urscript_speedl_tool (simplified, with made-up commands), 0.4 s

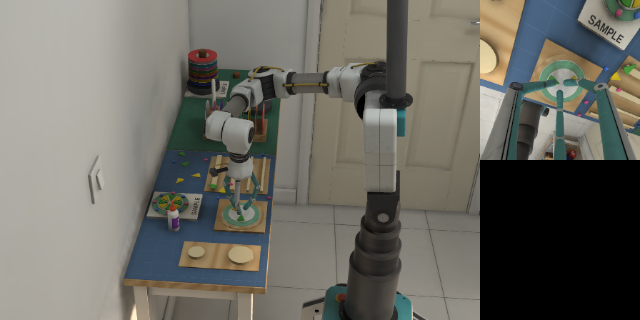R 3 1293 1664, 1 100 9, 16 -10 98, 17, tips 0 -15 200, 13 7 199, -13 7 199. Base. Camera 2099, 0 56 83, 100 0 0

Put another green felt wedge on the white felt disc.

speedl(in_tool([0.138, 0.160, 0.008, 0.10, -0.04, 1.29]), a=5)
rq_move(227)
set_thumb([0.000, 0.000, 0.000])
set_index([0.000, 0.000, 0.000])
set_middle([0.000, 0.000, 0.000])
set_base([0.000, 0.000, 0.000])
